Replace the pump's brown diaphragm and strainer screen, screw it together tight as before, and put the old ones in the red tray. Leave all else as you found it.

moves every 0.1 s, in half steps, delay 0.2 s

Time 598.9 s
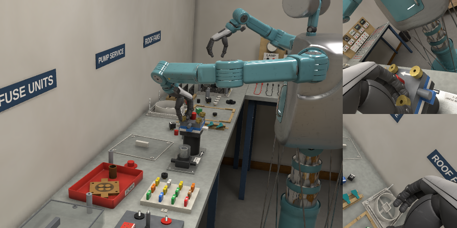C519 R561591759500600500400500500036t514521624i524572625m506573625e647572784 L516633632501600500425501434014t516468624i524439625m506437625e550574577

L497500501499518502500
L497500501500530500500e495494539
L500500500500498500500
hold
hold
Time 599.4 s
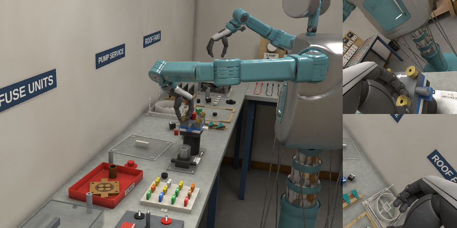C519 R561591759500600500400500500036t514521624i524572625m506573625e647572784 L516633632501600500414501449015t516468624i524439625m506437625e549574583

hold
hold
Lt499482494i498508497m499511495
L499498502t500492498i499503499m500505498
Lt500501500i500499500m500499500
hold
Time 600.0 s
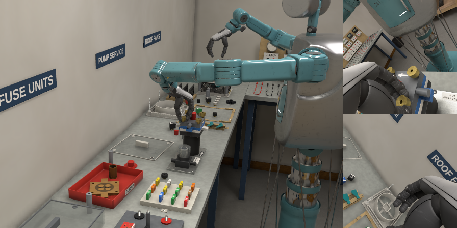C519 R561591759500600500400500500036t514521624i524572625m506573625e647572784 L516633631501600500418501442015t514468624i524439625m507436625e549574581

Lt500501500i500499500m500498500
Lt500502500i500498500m500498500
Lt500504500i500495500m500495500
Lt500506500i500493500m500493499
L502494501i500495500m499493499
L501478503m499492500
L505460498
